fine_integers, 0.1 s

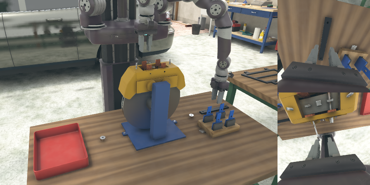R 264 9 1090, -6 1 -100, 1 -100 -1, 28. L 346 432 774, 0 0 -100, 100 -1 0, 36. Base. Camera 1196 -398 1377, -82 33 -46, 37 93 1
26437,916,108992,-31260,-174,960,2827,34583,43159,77438,22246,22129,40,3617,0,0,0

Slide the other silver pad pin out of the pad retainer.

29628,-1829,109000,-31300,-173,1424,2827,34615,43147,77432,22251,22133,36,3617,3,-2,0
